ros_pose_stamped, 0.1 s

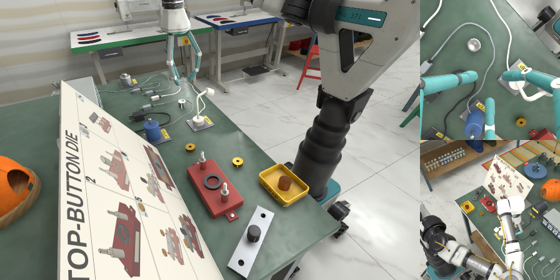R 450 -314 144, 0 1 -100, -17 99 1, 42, tips 0 -27 199, 23 13 199, -24 14 200. Base. Camera 712 308 444, -38 -65 -65, -85 52 -2
pose: {position: {x: 0.4496, y: -0.3137, z: 0.1438}, orientation: {x: -0.086, y: 0.996, z: 0.006, w: 0.001}}
gripper: {position: 0.0418}
thumb: {thumb_x: 0.0000, thumb_y: -0.0273, thumb_z: 0.1994}
index: {index_x: 0.0234, index_y: 0.0134, index_z: 0.1990}
middle: {middle_x: -0.0242, middle_y: 0.0136, middle_z: 0.1998}
base: {forward: 0.0000, left: 0.0000, turn_left: 0.000}

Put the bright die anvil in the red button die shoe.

pose: {position: {x: 0.4397, y: -0.3630, z: 0.0993}, orientation: {x: -0.099, y: 0.995, z: 0.000, w: 0.000}}
thumb: {thumb_x: 0.0000, thumb_y: -0.0265, thumb_z: 0.1994}
index: {index_x: 0.0235, index_y: 0.0134, index_z: 0.1989}
middle: {middle_x: -0.0241, middle_y: 0.0135, middle_z: 0.1999}
base: {forward: -0.0001, left: 0.0000, turn_left: 0.000}
